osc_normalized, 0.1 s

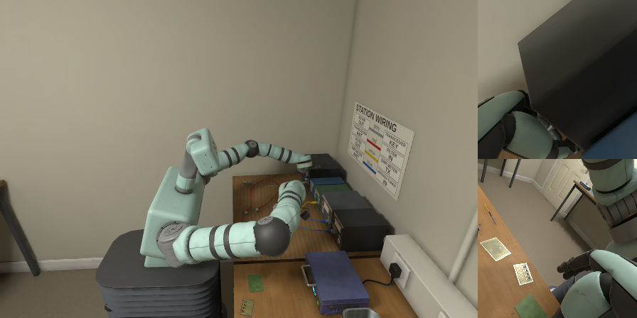R 422 -157 169, 6 -16 -98, -94 -34 0, 81, tips 13 -10 103, 18 89 104, 3 90 105. L 706 488 54, 18 1 -98, 3 -100 -1, 10, tips 18 -27 105, 22 -49 106, 5 -50 105. Base. Camera 316 -837 822, 1 91 -42, 100 -3 -4

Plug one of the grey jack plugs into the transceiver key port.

[0.000, 0.000, 0.000, 0.000, 0.000, 0.000, -1.00, 0.000, 0.000, 0.000, 0.000, 0.000, 0.000, 0.000, 0.000, 0.000, -0.039, -0.007, 0.072, 0.000, 0.000, 0.000, 0.59, -0.006, 0.016, -0.004, -0.004, -0.020, -0.004, 0.000, -0.017, -0.001, 0.000, 0.000, 0.000]
